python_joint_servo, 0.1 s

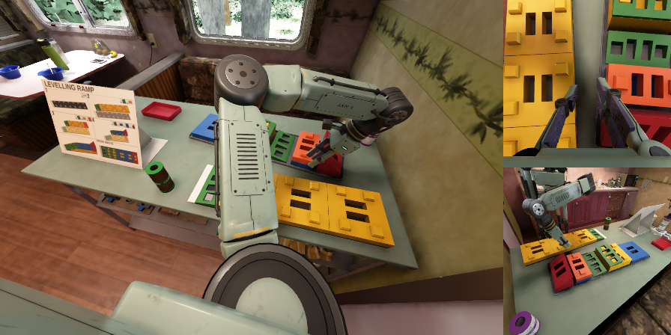R joints -27 116 97 104 -104 -104 20, 673 -97 113, 2 47 -88, 100 -6 0, 32. Torso joints 619. Base. Head 14 50. Camera 231 18 544, 62 15 -77, 24 -97 0
arm.servo_j([-0.474, 2.022, 1.688, 1.819, -1.821, -1.822, 0.356])
arm.gripper.move(0.032)
torso.move(0.619)
base.move(0.000, 0.000, 0.000)
head.move(0.243, 0.873)

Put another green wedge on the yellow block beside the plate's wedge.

arm.servo_j([-0.539, 2.017, 1.698, 1.771, -1.747, -1.831, 0.489])
